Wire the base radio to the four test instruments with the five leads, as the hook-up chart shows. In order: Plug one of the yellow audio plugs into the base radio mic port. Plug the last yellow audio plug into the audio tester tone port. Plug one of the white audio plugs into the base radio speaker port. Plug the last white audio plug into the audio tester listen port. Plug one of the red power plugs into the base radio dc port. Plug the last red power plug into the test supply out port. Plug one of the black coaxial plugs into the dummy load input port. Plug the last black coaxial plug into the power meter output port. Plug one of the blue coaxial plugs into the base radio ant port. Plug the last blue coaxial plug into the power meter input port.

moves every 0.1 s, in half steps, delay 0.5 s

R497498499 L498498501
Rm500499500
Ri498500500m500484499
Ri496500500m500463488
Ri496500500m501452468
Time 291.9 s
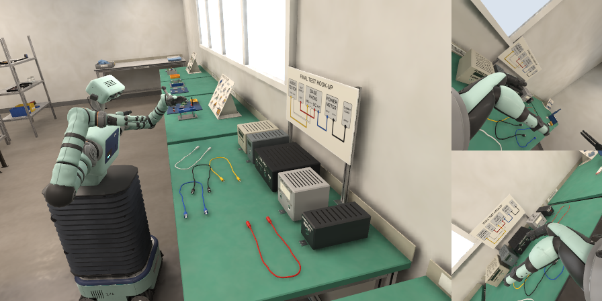C525 R405583527562513577574521437080t513490603i518589604m503590605e348626459 L425598641498483402400497502080t513510603i518411604m503411605e357653720

Ri497500500m502462463
Rm502482471
hold
Rm500498494
Rm500500496
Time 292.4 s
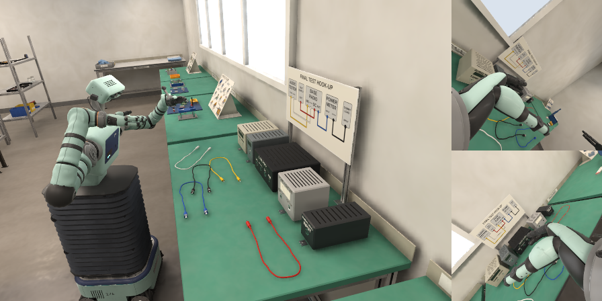C525 R405583527562513577574521437069t513490603i515589604m504554594e348626459 L425598641498483402400497502080t513510603i518411604m503411605e357653720

R501498502t500506501i499495501
R509500505t500509500i499490498
R508502503t500511495i500488494
R503500501t500513488i500487487
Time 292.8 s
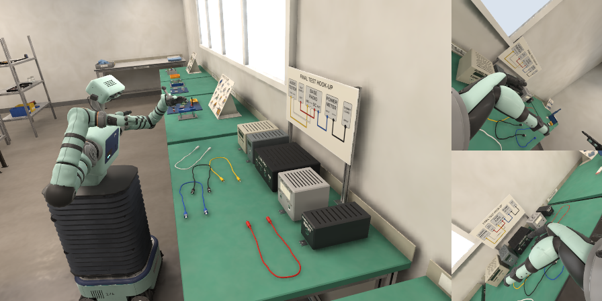C525 R405583527562513577574521437060t513490603i513589604m505536565e348626459 L425598641498483402400497502080t513510603i518411604m503411605e357653720

Rt500512487i500489488
Rt500511491i500490493 L496496500
Rt501511496i501490498
Rt501510498i501495499
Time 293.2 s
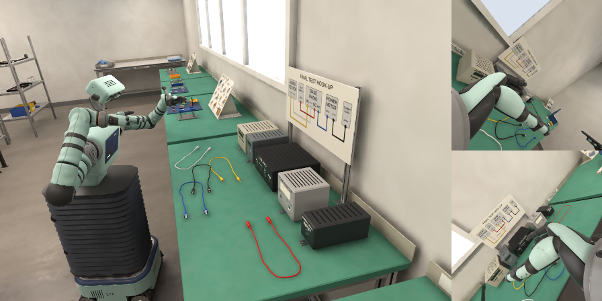C525 R406584527562513577574521437046t513498603i513578603m505537563e348626459 L425598641498483402400497502080t513510603i518411604m503411605e357653720

Rt501505499i501495500
R496494500i500496500
Ri500497500
hold
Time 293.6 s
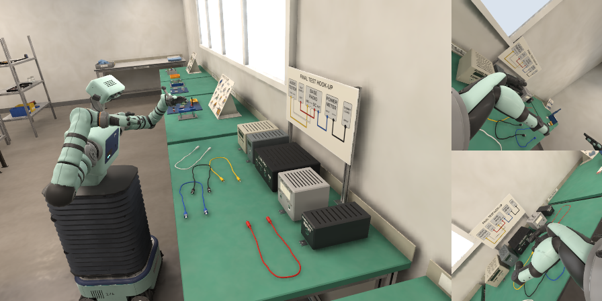C525 R406584527562513577574521437026t513512591i513565592m505537563e348626459 L425598641498483402400497502080t513510603i518411604m503411605e357653720

Rt500502500
Rt500504499i501495498m500500499
R496496500t500502500i500499500 L497496499
R494486500t500504499i501496499e493490498 L496486500e497482503
